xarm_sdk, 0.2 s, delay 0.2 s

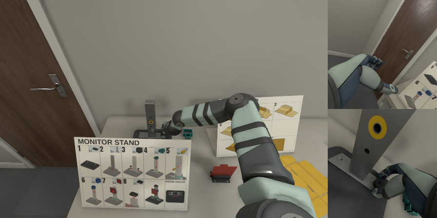R 586 -279 39, 13 22 -97, 84 -54 -1, 34, tips 13 16 104, 20 62 105, 6 63 105, -8 34 55. L 283 295 139, 75 -65 -11, -66 -75 -5, 71, tips 13 3 104, 18 -81 105, 4 -82 105, -10 -82 103. Base. Head -28 42. Camera 126 -39 698, 65 -35 -67, -47 -88 0
right.set_servo_cartesian([586.5, -278.6, 39.4, -179.4, -14.9, 57.1])
right.set_gripper_position(359)
right.move_thumb(13.0, 15.8, 104.2)
right.move_index(20.0, 62.1, 105.1)
right.move_middle(5.5, 62.7, 104.7)
right.move_ring(-8.2, 33.9, 55.5)
left.set_servo_cartesian([282.8, 294.6, 138.8, -155.9, -83.1, -65.0])
left.set_gripper_position(754)
left.move_thumb(12.7, 2.6, 104.4)
left.move_index(17.7, -81.2, 105.4)
left.move_middle(3.7, -81.7, 105.4)
left.move_ring(-10.1, -82.0, 102.5)
base.move(0.0, 0.0, 0.0)
head.move(-27.9, 42.2)

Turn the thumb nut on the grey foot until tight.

right.set_servo_cartesian([586.4, -280.1, 39.7, -179.8, -14.9, 64.7])
right.set_gripper_position(357)
right.move_thumb(13.3, 15.4, 104.2)
right.move_index(19.9, 62.1, 105.0)
right.move_middle(5.6, 62.8, 104.7)
right.move_ring(-8.2, 34.0, 55.8)
left.set_servo_cartesian([282.9, 294.6, 138.8, -155.5, -83.1, -65.4])
left.move_thumb(12.6, 2.3, 104.3)
left.move_index(17.7, -81.4, 105.8)
left.move_middle(3.0, -82.3, 105.1)
left.move_ring(-10.1, -82.0, 102.6)
